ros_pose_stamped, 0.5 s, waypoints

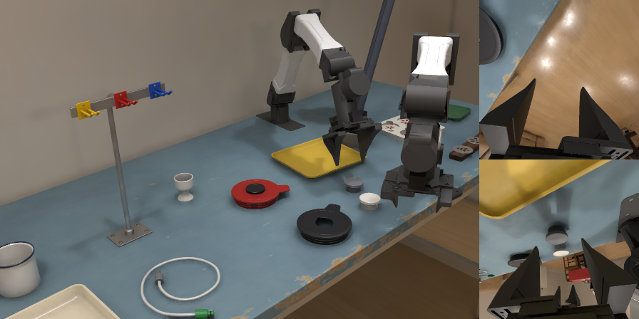R 207 174 868, 16 48 -87, -95 30 -1, 72. L 339 489 920, -2 0 -100, -55 83 1, 75. Camera 1161 1078 1489, -50 -75 -43, -82 58 -5
right_pose: {position: {x: 0.2071, y: 0.1739, z: 0.8677}, orientation: {x: -0.570, y: 0.779, z: 0.150, w: 0.212}}
right_gripper: {position: 0.0720}
left_pose: {position: {x: 0.3390, y: 0.4891, z: 0.9199}, orientation: {x: 0.290, y: -0.957, z: -0.001, w: 0.008}}
left_gripper: {position: 0.0750}

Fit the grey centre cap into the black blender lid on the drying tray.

right_pose: {position: {x: 0.2169, y: 0.1784, z: 0.8588}, orientation: {x: -0.626, y: 0.723, z: 0.196, w: 0.216}}
left_pose: {position: {x: 0.3389, y: 0.4892, z: 0.9198}, orientation: {x: 0.290, y: -0.957, z: -0.001, w: 0.008}}
